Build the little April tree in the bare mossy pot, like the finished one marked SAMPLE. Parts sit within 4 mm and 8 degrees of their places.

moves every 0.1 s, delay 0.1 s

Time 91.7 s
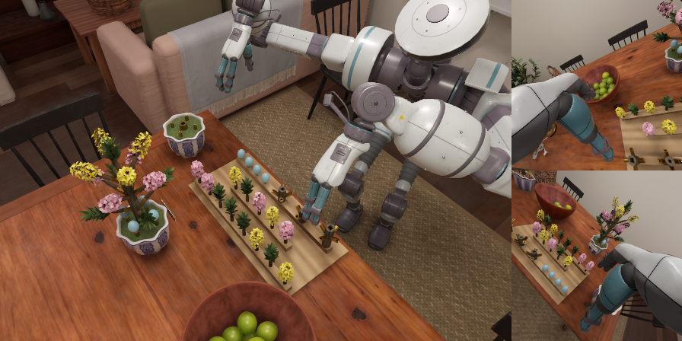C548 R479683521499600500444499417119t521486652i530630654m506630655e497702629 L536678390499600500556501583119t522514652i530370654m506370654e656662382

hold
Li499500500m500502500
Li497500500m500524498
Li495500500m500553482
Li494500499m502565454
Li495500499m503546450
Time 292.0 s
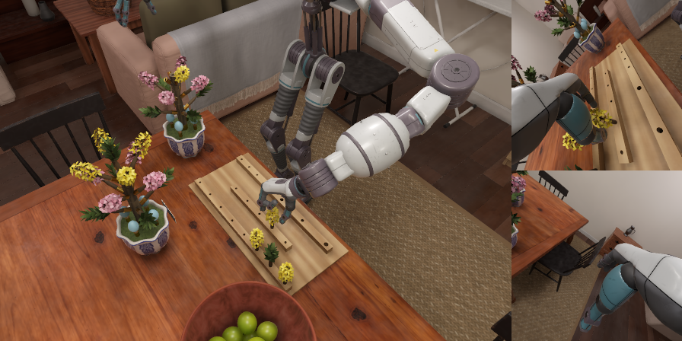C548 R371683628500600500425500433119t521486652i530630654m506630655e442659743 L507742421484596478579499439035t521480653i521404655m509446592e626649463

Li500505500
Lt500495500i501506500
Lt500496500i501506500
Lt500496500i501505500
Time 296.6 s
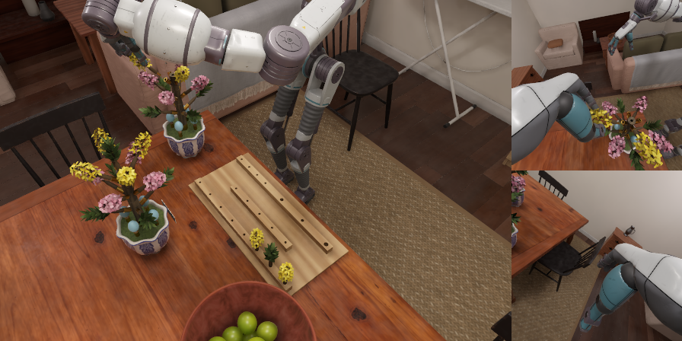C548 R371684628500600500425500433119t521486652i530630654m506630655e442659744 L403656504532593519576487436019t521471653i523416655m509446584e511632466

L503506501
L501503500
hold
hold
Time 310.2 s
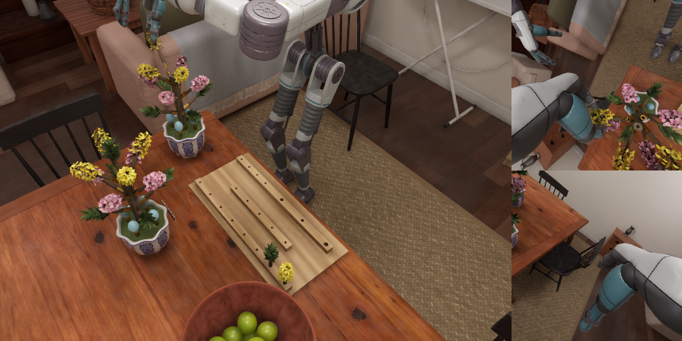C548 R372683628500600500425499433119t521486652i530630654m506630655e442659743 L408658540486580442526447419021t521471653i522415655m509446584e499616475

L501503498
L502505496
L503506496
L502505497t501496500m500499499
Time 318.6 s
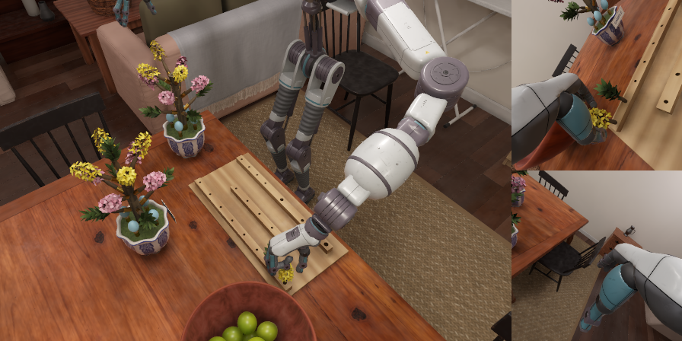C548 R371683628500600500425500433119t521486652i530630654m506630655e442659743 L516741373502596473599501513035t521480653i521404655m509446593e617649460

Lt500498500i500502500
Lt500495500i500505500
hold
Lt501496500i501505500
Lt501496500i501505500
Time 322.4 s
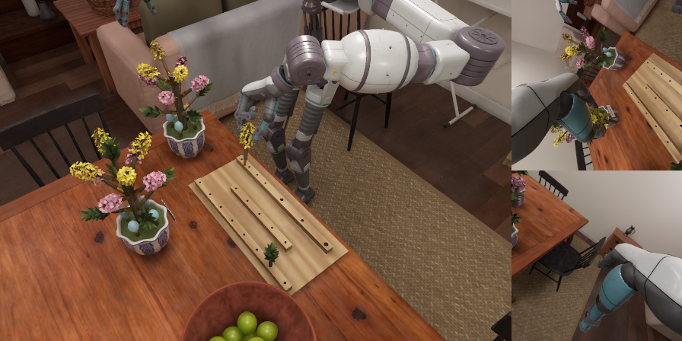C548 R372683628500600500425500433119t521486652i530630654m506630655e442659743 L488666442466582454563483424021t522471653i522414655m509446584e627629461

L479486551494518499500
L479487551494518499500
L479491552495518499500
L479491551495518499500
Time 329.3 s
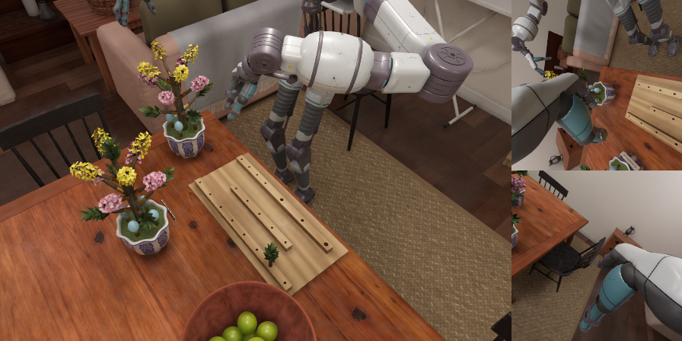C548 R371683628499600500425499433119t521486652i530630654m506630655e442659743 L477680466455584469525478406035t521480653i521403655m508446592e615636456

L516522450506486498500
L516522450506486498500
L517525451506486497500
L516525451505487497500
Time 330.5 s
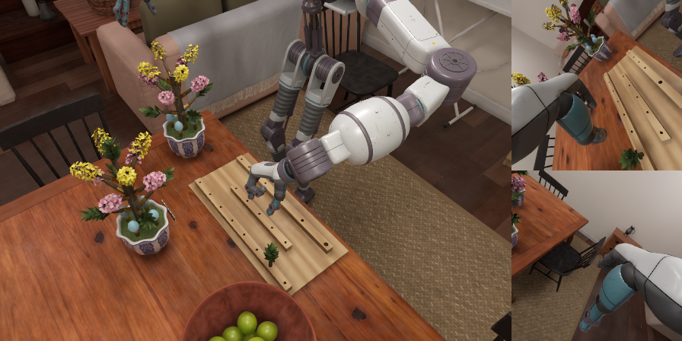C548 R371683628500600500425499433119t521486652i530630654m506630655e442659743 L500712403480595476571497430035t521480653i521403655m508446592e615644457

L513528459502491498500e482509496
L510524469502493498500e484509497
L506519480501496499500
L502511491
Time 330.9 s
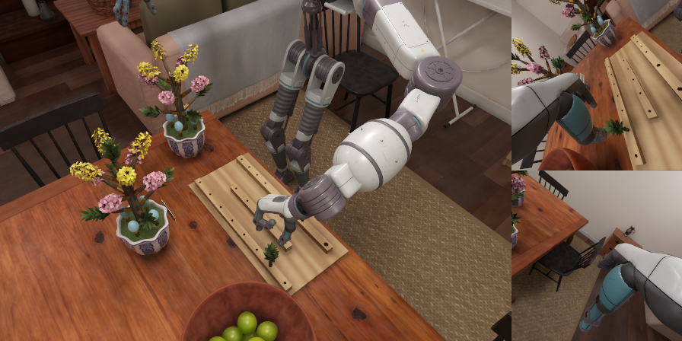C548 R371683628500600500425500433119t521486652i530630654m506630655e442659743 L505724388485597479579499439035t521480653i521403655m508446592e608648456

L500502497499499500500
hold
hold
hold
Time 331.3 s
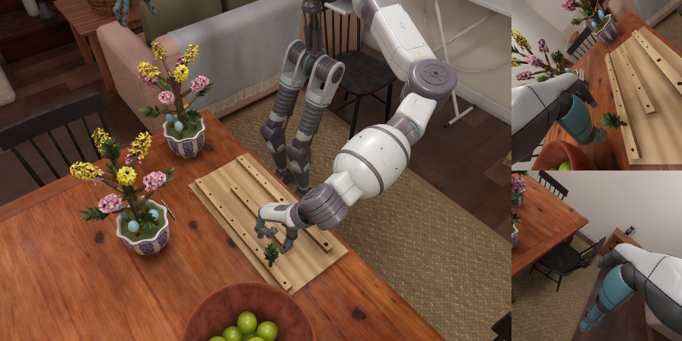C548 R371683628500600500425500433119t521486652i530630654m506630655e442659743 L506725386486596478580498440035t521480653i521403655m508446592e608648456

L499502500
L499511500
L499521501500501501500
L500526501
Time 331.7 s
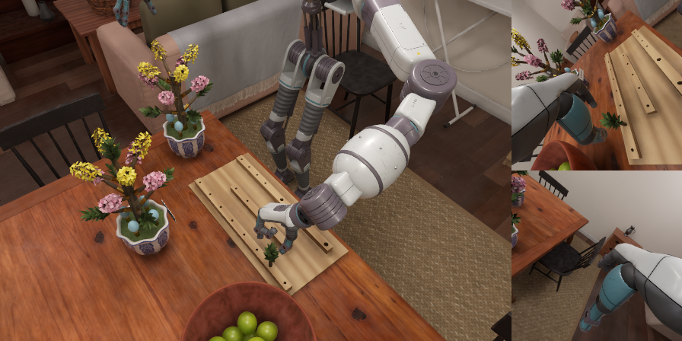C548 R371683628500600500425500433119t521486652i530630654m506630655e442659743 L506728386485596478580498440035t521480653i521403655m508446592e606650456

L500525500500500501500
L500522500
L500518501
L500509500
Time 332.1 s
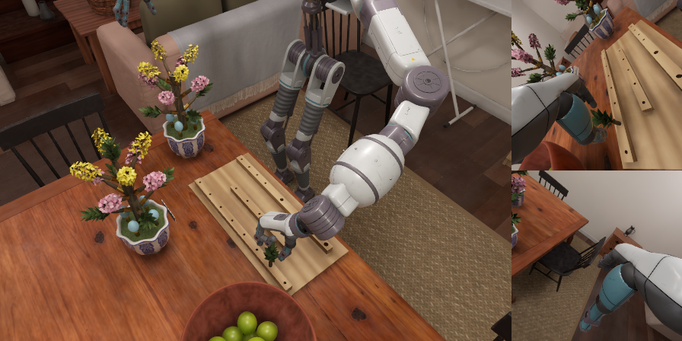C548 R371683628500600500425500433119t521486652i530630654m506630655e442659743 L505739387484596478579499439035t521480653i521403655m508446592e604655457

L500503500
hold
Lt501496500i501505500
Lt501494500i501506500
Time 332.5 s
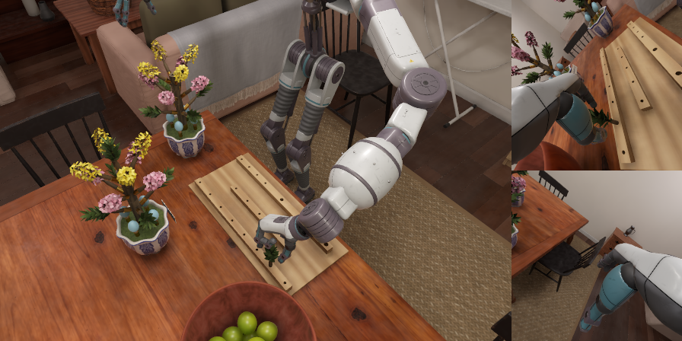C548 R371683628500600500425500433119t521486652i530630654m506630655e442659743 L505740387484596478579499439034t521479653i521404655m508446592e604655457

Lt500495500i500506500
Lt500496500i501506500
Lt500497500i501507500
Lt500497500i501507500
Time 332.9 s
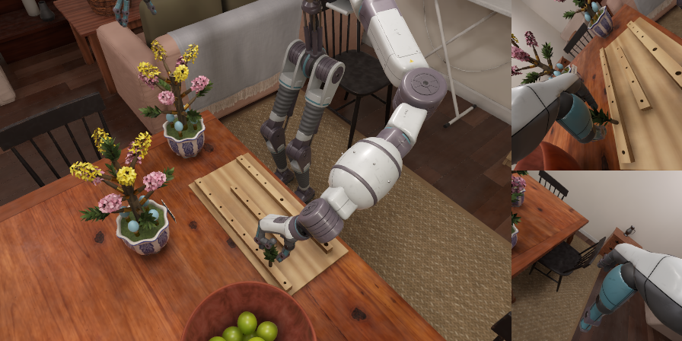C548 R371683628500600500425500433119t521486652i530630654m506630655e442659743 L505740387484596478579499439025t521474653i523412655m508446592e604655457

Lt500499500i500503499
Lt500496499i500504498m500500497
Lt500495499i500504499m501500496
Lt500494499i500505499m501500496
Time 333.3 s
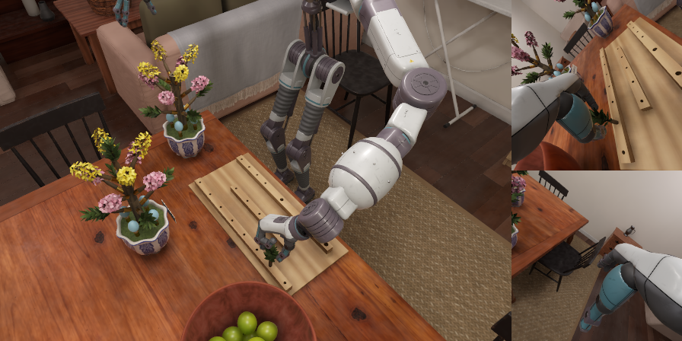C548 R371683628500600500425500433119t521486652i530630654m506630655e442659743 L505740387484596478579499439024t521474653i523414654m508446590e604655457

Lm500500496
Lm500500496
Lm500500496
L500493500
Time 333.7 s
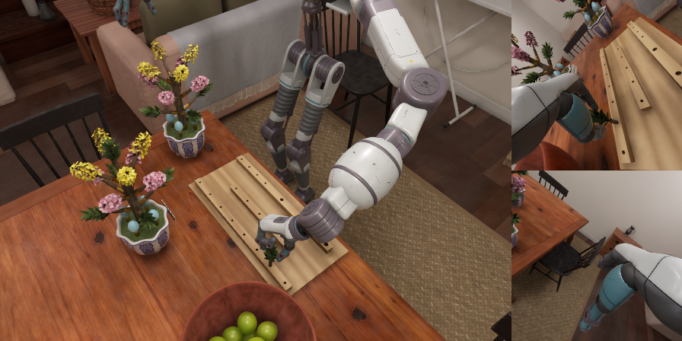C548 R371683628500600500425500433119t521486652i530630654m506630655e442659743 L505740387484596478579499439023t521473653i522414654m509446585e604655457

L500481500e504489498
L497469504e509483498
L491463512e510483498
L484462522e510485499
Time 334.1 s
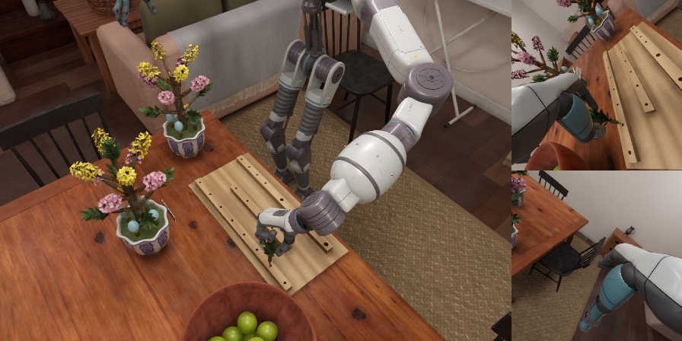C548 R372683628500600500425500433119t521486652i530630654m506630655e442659743 L504729389484596478579499439022t521473653i522414654m509446583e607649456

L479459527e509485499
L476460531e506486498
L475462533e504488498
L474462533e501489498
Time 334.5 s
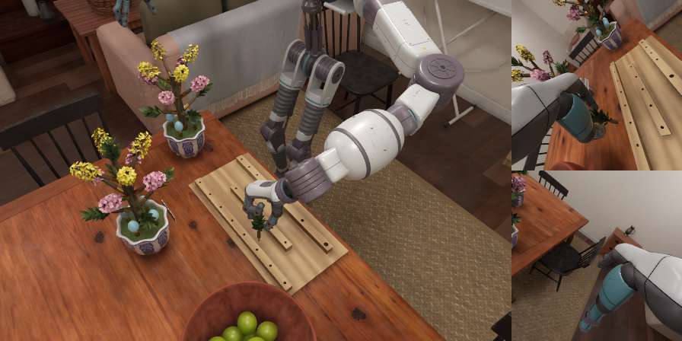C548 R371683628500600500425500433119t521486652i530630654m506630655e442659743 L494712401485596478579499439022t521472653i522414654m509446583e611643456

L473462534e498490498
L474463535e496491497
L474465535501501500500e494493497
L474465535e491493496
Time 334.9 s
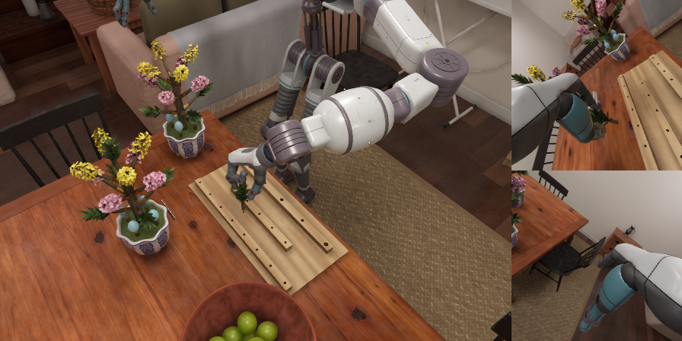C548 R372683628500600500425500433119t521486652i530630654m506630655e442659743 L482696416484596478579499439022t521472653i522414654m509446583e610639455

L473464536e489493496
L473466537e487494496
L473466537e485494495
L473466537e483493495
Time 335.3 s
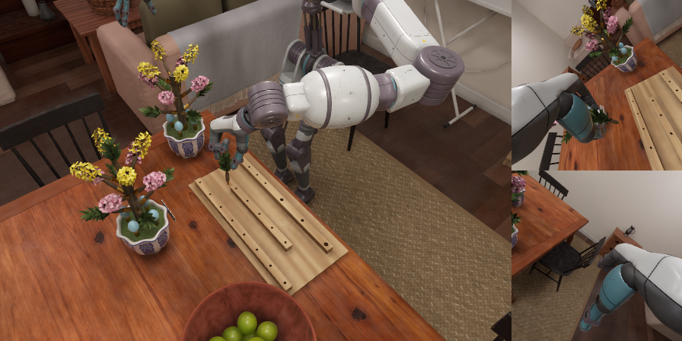C548 R371683628500600500425500433119t521486652i530630654m506630655e442659743 L470681431484596478579499439022t521472653i522415654m509446583e604636453

L473468538e480494495
L473465537e478492495
L473469538e475492495
L473469539e474492495
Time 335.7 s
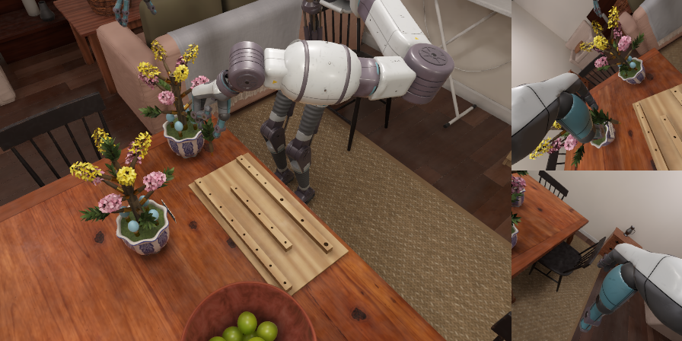C548 R372683628500600500425500433119t521486652i530630654m506630655e442659743 L459667447484596478579499439022t521472653i523415654m509446583e595633451

L473468540e472491495
L474470540e470491496
L474471541e468490497
L473470541500501501500e466489498
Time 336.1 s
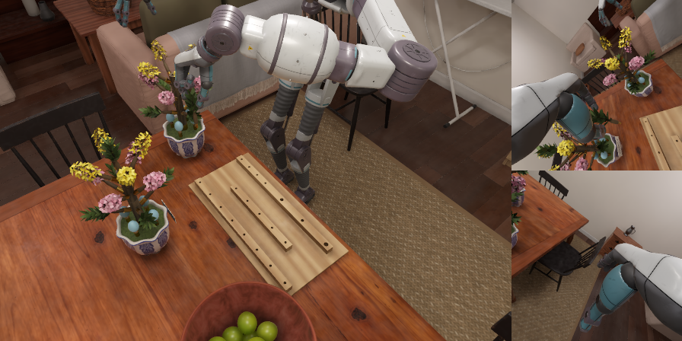C548 R371683628500600500425500433119t521486652i530630654m506630655e442659743 L447654464484596478579500439022t521472653i523415654m509446583e582629449

L473473542e464489499
L474474542e463488500
L474474543e462486502
L475478545e461487504
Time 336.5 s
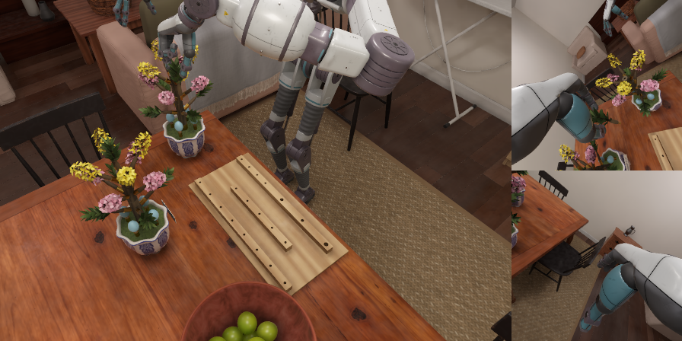C548 R371683628500600500425500433119t521486652i530630654m506630655e442659743 L435643482483596479579500438022t521472653i523415654m509446583e566623448

L475479547e460486505
L476485549e459487507
L478491551e461490508
L482499550e466494508
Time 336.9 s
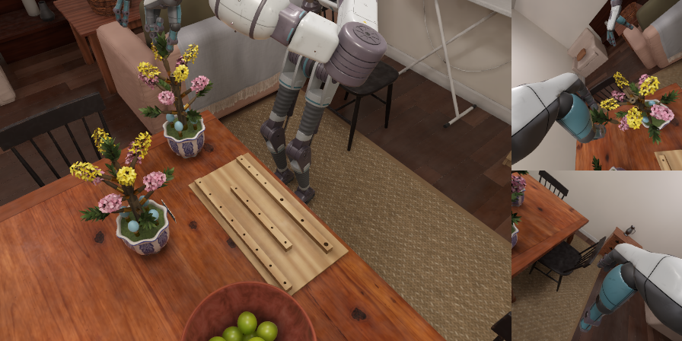C548 R371683628500600500425500433119t521486652i530630654m506630655e442659743 L424636503483596479579500438022t521472653i523415654m509446583e549618451

L489515547e473502507
L497525538
L504526525
L507524513
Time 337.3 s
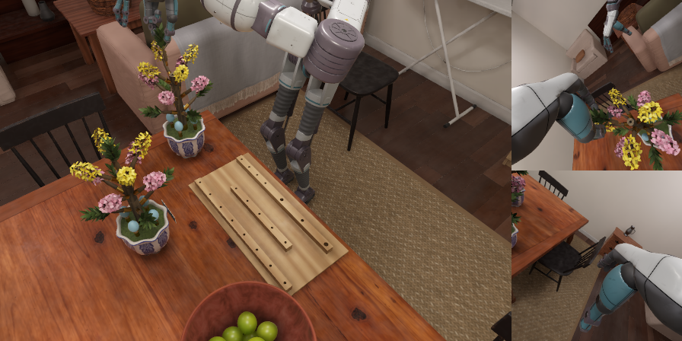C548 R371683628500600500425500433119t521486652i530630654m506630655e442659743 L422644519483596479579500438022t521472653i523415654m509446583e541620453

L506517506
L503508502
hold
hold
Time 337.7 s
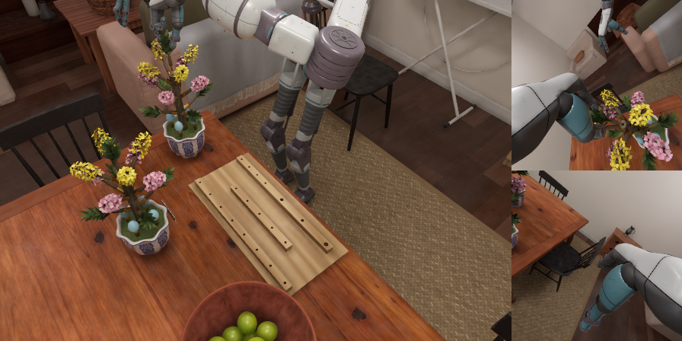C548 R372683628500600500425500433119t521486652i530630654m506630655e442659743 L423649521483596479579501438022t521472653i523415654m509446583e542623453

hold
hold
L500505499
L499509499499500499500
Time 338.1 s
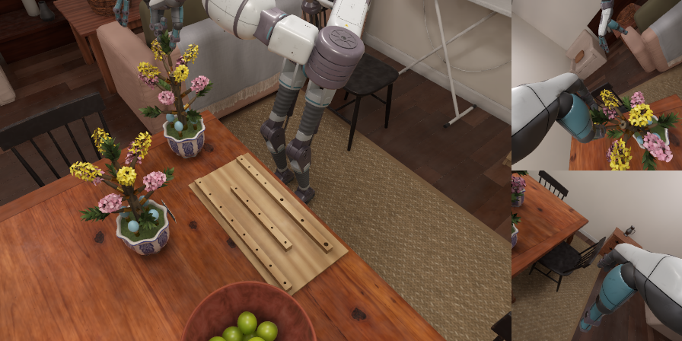C548 R371683628500600500425500433119t521486652i530630654m506630655e442659743 L423650521483596479579501438022t521472653i523415654m509446583e542623453

L499509500
L499506500
L500505500
L500505500
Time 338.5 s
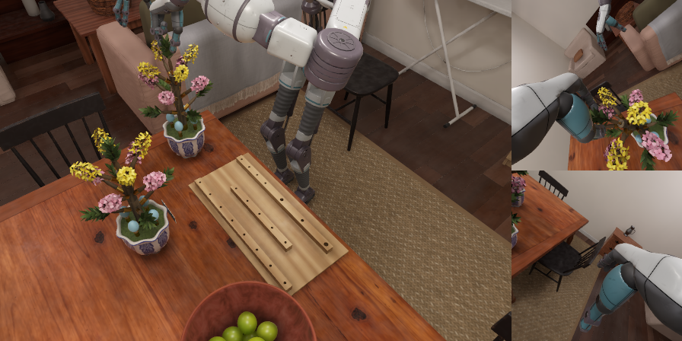C548 R371683628500600500425500433119t521486652i530630654m506630655e442659743 L423653521484596478579499438022t521472653i523415654m509446583e541625453

L500507500
L500510500
L500511500
L500509500e503502500
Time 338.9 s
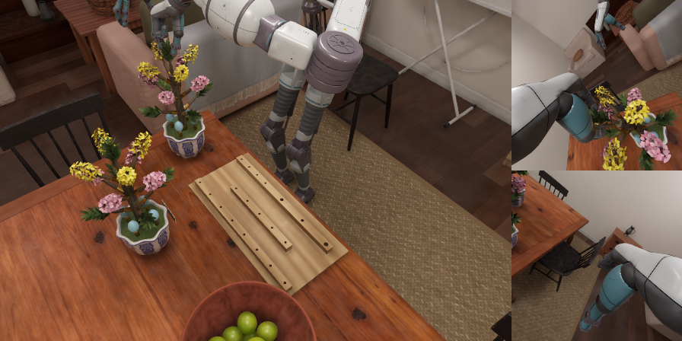C548 R371683628500600500425500433119t521486652i530630654m506630655e442659743 L423657521484596478579499438022t521472653i523415654m509446583e542627453

L500506500e502500500
hold
hold
hold
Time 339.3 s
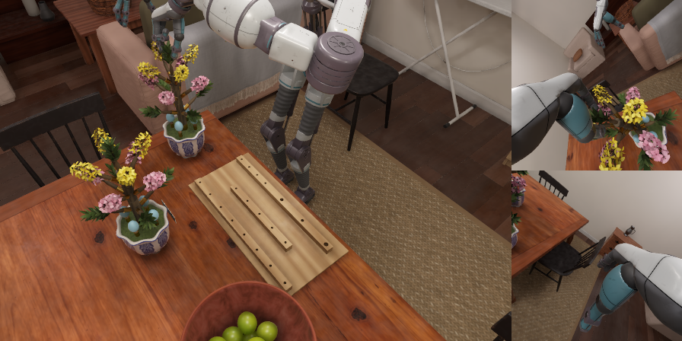C548 R372683628500600500425500433119t521486652i530630654m506630655e442659743 L423658521484596478579499438022t521472653i523415654m509446583e542627453

Lt501497500i500503500
Lt500499500i500501500
Lt500501500i500499500
hold
Lt500501500i500499500
Lt500501500i500499500
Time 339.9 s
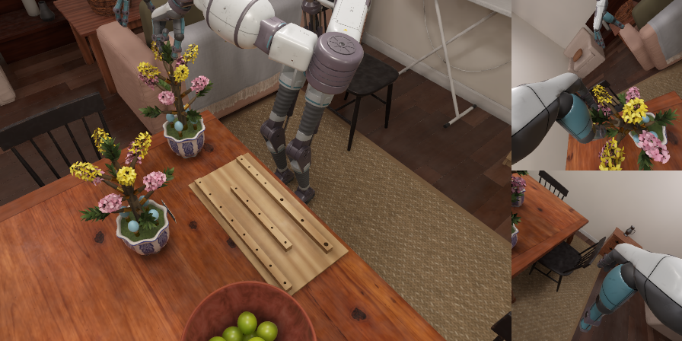C548 R371683628500600500425500433119t521486652i530630654m506630655e442659743 L423658521484596478579499438024t521474653i522413654m509446583e542627453

Lt500503500i500497500
hold
Lm500500501
Li499498500m500500505
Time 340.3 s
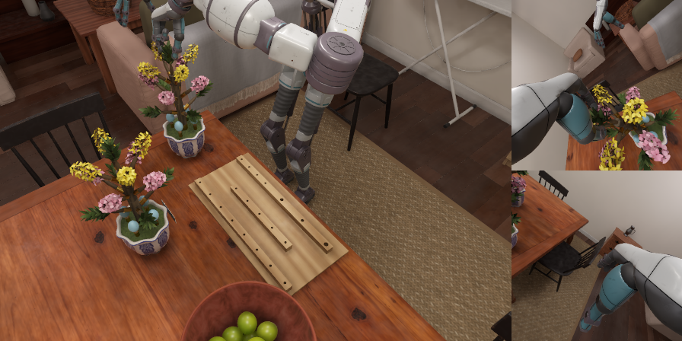C548 R371683628500600500425500433119t521486652i530630654m506630655e442659743 L423658521484596478579499438028t521476653i522411654m509446584e542627453

L500497500i499497500m500500507
L500486500t500501500i499496500m500500506
L500473500i500498500m500500504
L502464499t501504500i500496500
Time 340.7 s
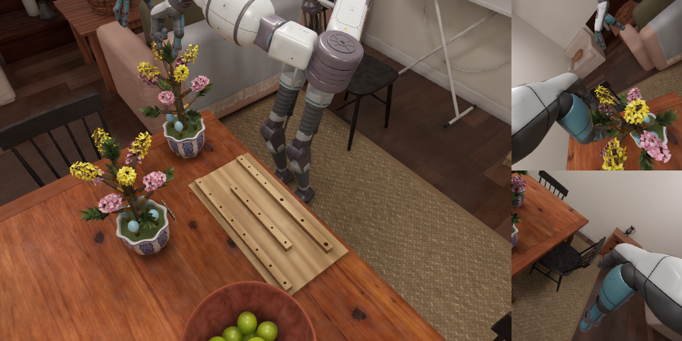C548 R371683628500600500425500433119t521486652i530630654m506630655e442659743 L423652521484596478579500438030t521477653i522407654m509446591e541624453

L507463497t501502500i500498500m500500502
L522469488t500505500i499496500e521484494
L538477479t500507500i500493500e540489490
L549486474t500510500i500491500e552496489
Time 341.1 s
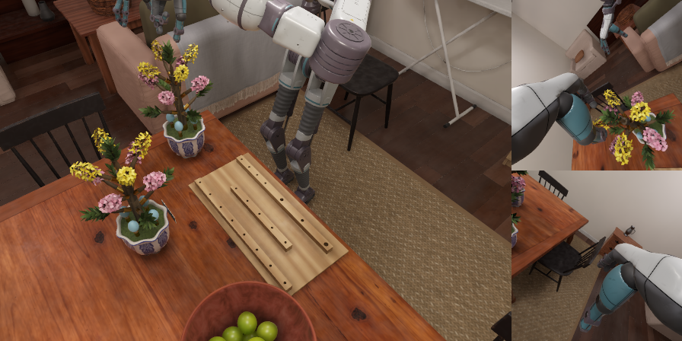C548 R371684628500600500425500433119t521486652i530630654m506630655e442659743 L431639517483596478579499438038t521482653i521402654m509446593e550618451

L552493472t500511500i500490500e557501491
L552498472t500511500i500489500e560504493
L551500473t500511500i500489500e562504497
L549503474t500510500i500490500e561505500
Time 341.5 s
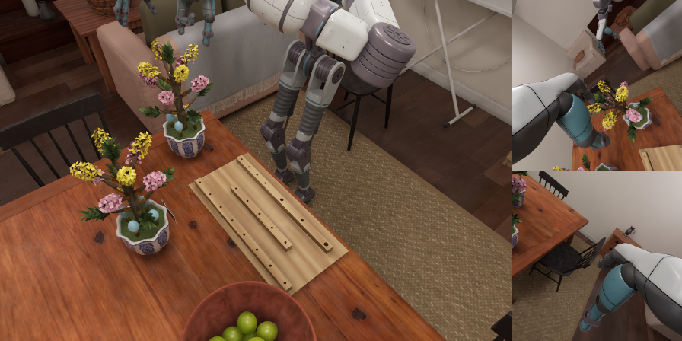C548 R372683628500600500425500433119t521486652i530630654m506630655e442659743 L454637505483596478579500438059t521496653i521387655m509446593e575619448

L547502476e558503503
L538503480e547503504
L527501485
L513501492
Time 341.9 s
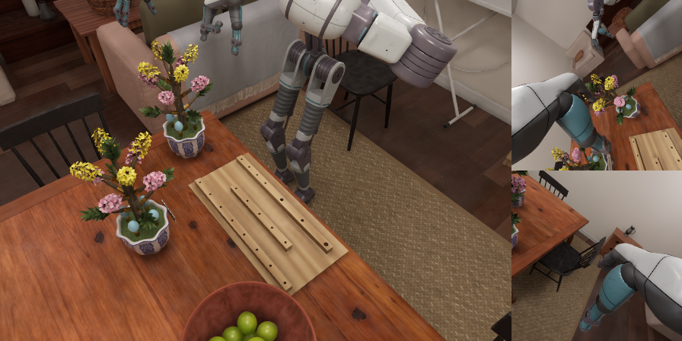C548 R372683628499600500425499433119t521486652i530630654m506630655e442659743 L470638497483596478579500438069t521503653i521381655m509446593e596620450

hold
L499501500
hold
hold
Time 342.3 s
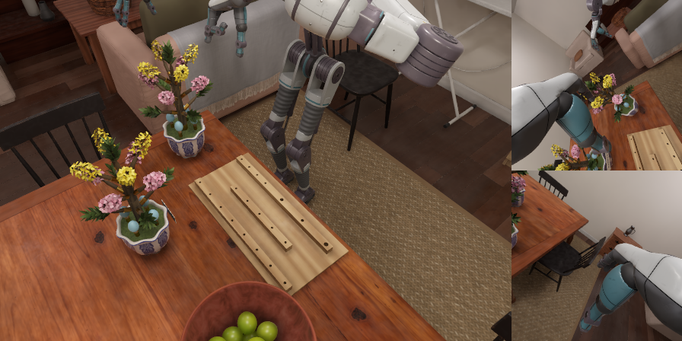C548 R371683628500600500425500433119t521486652i530630654m506630655e442659743 L471638497484596478579499438069t521503653i521381655m509446593e597620450

hold
hold
hold
hold
hold
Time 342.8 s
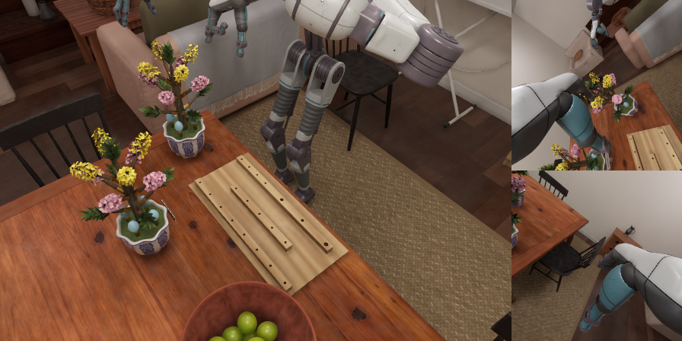C548 R371683628500600500425500433119t521486652i530630654m506630655e442659743 L471638496484596478579499438069t521503653i521381655m509446593e597620450

hold
hold
hold
hold
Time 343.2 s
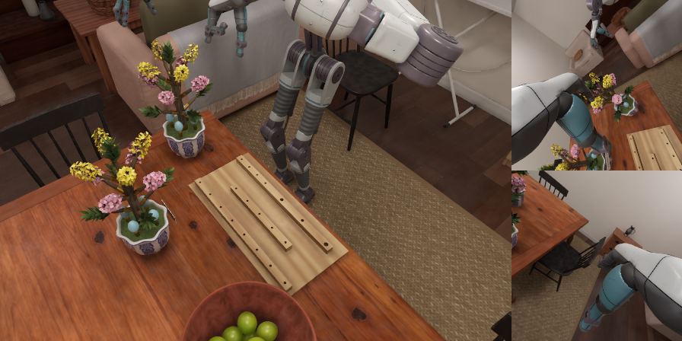C548 R371683628500600500425500433119t521486652i530630654m506630655e442659743 L471638496484596478579499438069t521503653i521381655m509446593e597620450

hold
hold
hold
hold
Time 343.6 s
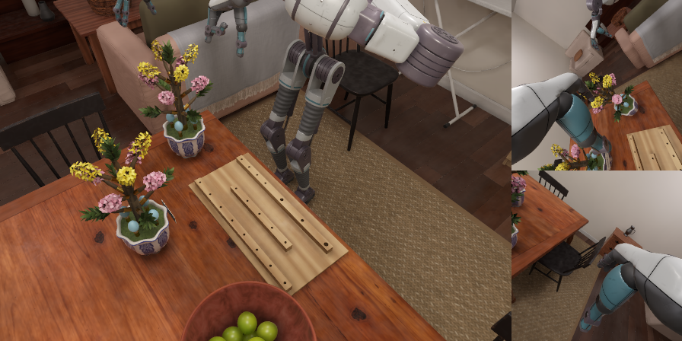C548 R371683628500600500425500433119t521486652i530630654m506630655e442659743 L471638496484596478579499438069t521503653i521381655m509446593e597620450

done
